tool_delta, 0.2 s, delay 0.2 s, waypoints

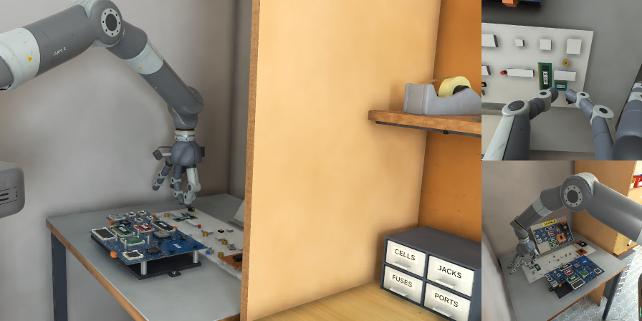R -154 380 1412, 0 100 -1, -59 1 81, 11, tips 0 -19 176, 30 125 157, 0 16 179, -30 124 157. Base. Camera 437, 1 18 98, 100 -4 0

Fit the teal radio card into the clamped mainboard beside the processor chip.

R500501500499499499501t500500501i500500500m500500500r500499500 B500500500
